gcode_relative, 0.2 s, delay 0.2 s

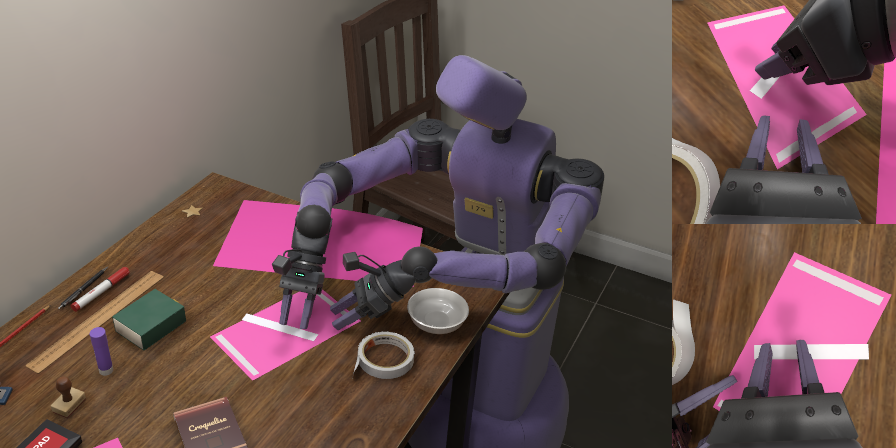R 612 -167 28, 61 14 -78, 23 -97 1, 28. L 549 -113 15, 48 -64 -59, -80 -60 0, 32. Camera 1533 495 1044, -69 -43 -58, -52 85 -1

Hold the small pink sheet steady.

T1 G91 G1 X0.3 Y0.6 Z-5.4
